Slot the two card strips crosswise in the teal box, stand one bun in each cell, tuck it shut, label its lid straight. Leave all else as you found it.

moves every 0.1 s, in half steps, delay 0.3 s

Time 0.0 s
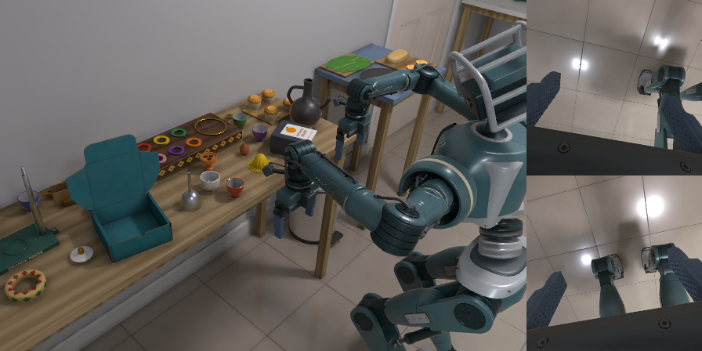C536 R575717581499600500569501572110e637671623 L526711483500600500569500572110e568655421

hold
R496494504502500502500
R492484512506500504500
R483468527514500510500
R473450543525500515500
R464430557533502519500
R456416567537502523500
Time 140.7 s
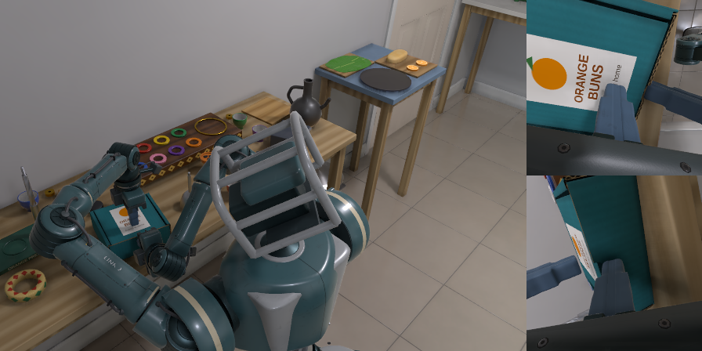C536 R424731486451542577522591465000e484667497 L419724494500600500553500415000e405663421

R508496498 L490490490500500500540
R516490495498500498500 L483478483500500500540
R524482493496500496540 L477468473500500500540
R532470495492500494540 L469458463500500500540
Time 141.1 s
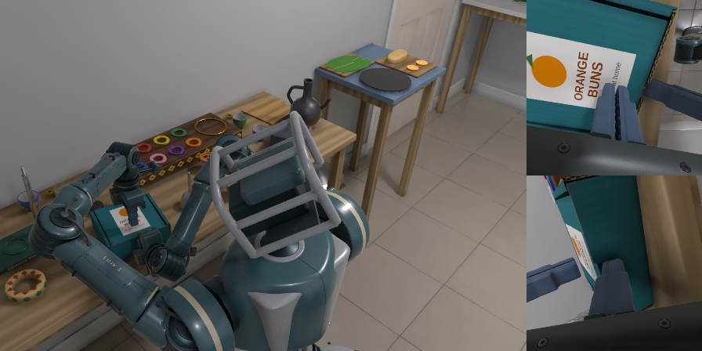C536 R425730486451542577522591464000e484667497 L418723493500600500553500415011e404662420

R538460499486500490540 L463452457500500500540
R542452505482500487540 L461448455500500500540e497482454
R544448509477500485540 L461446455500500500533
R544444513473502483540 L463448455
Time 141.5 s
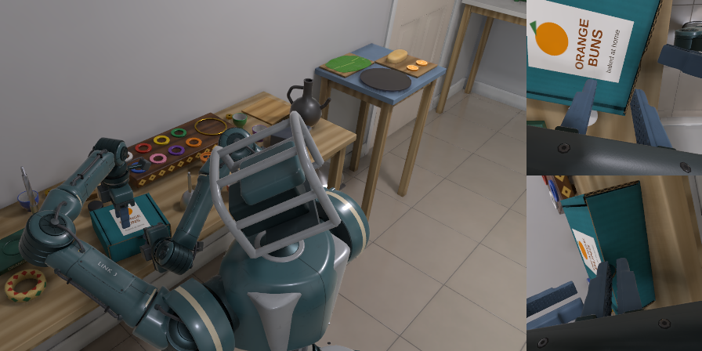C536 R431724485453549573526587459017e489662502 L412715486501600500553500415047e402660412

R544444513473502481540 L465454459
R540450513477500483537 L471462467
R532460509482500487500 L477470475
R522472507488500490500 L485482484
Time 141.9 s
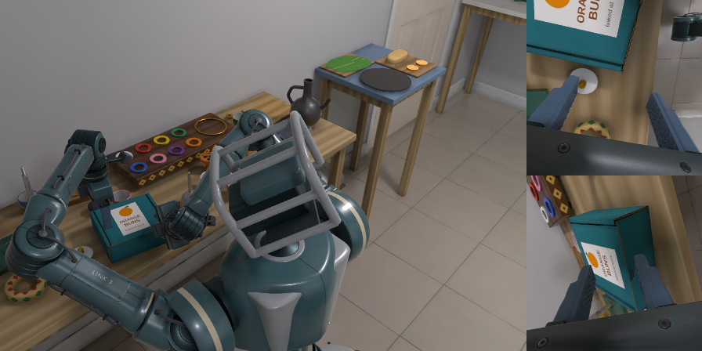C536 R441713487460567563535574443053e500657514 L404704477501600500553500415080e401658403

R512482504492500494500 L494492492
R506492502 L498498498
hold
hold
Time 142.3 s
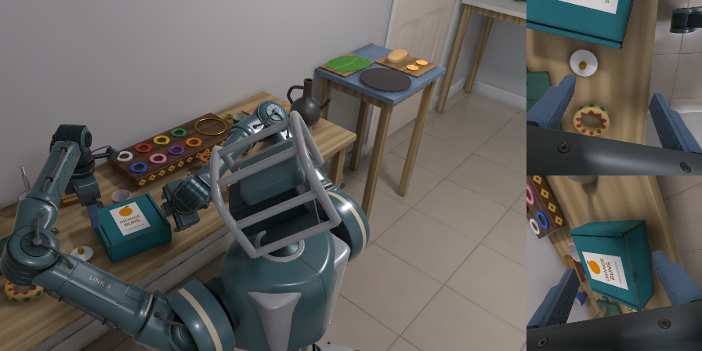C536 R447706488465576555540565436081e507655519 L400699473500600500553500415080e401657400

hold
hold
hold
hold
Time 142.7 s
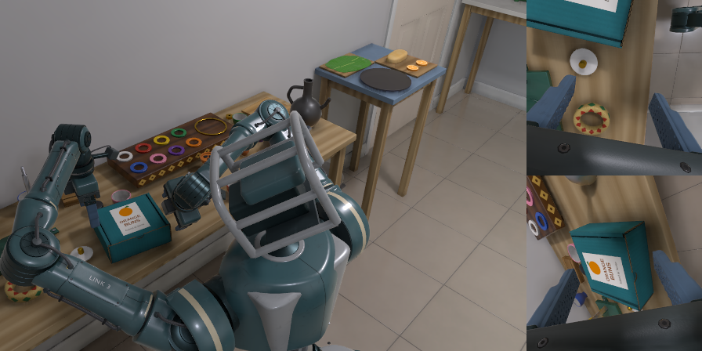C536 R447706488465576554540565435081e507655520 L400699473500600500553500415080e401657400

hold
hold
hold
hold
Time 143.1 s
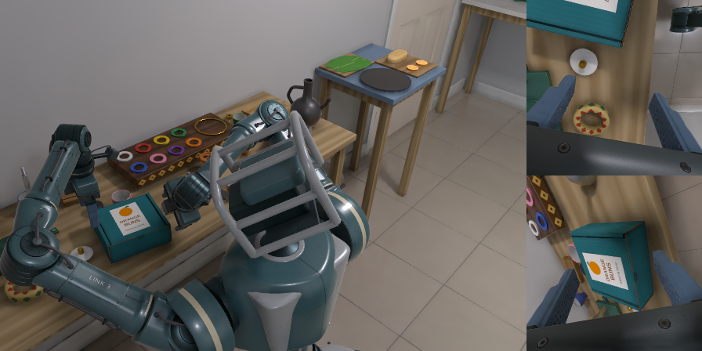C536 R447706488465576554540565435081e507655520 L400699473500600500553500415080e401657400

done
